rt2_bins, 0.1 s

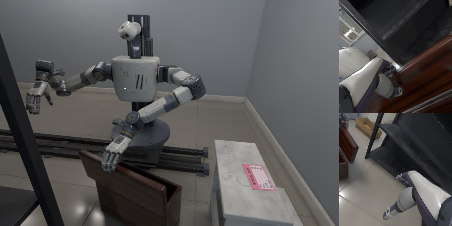R 375 -434 584, 0 0 -100, 100 0 0, 96, tips 15 -12 123, 21 106 124, 4 106 125, -13 107 122, -28 104 102. L 624 4 433, 27 -13 -95, -86 41 -30, 41, tips 15 -18 125, 21 -74 125, 4 -74 125, -12 -75 122, -28 -78 109. Base. Camera 1242 286 983, -91 -5 -42, -6 100 2

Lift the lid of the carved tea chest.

0 128 128 128 128 128 128 0 128 128 128 128 128 128 128 128 128 128 128 128 128 128 128 129 128 129 128 129 128 146 128 128 128 128 128 128 128 128 128 128 128 128 128 128 128 128 128 128
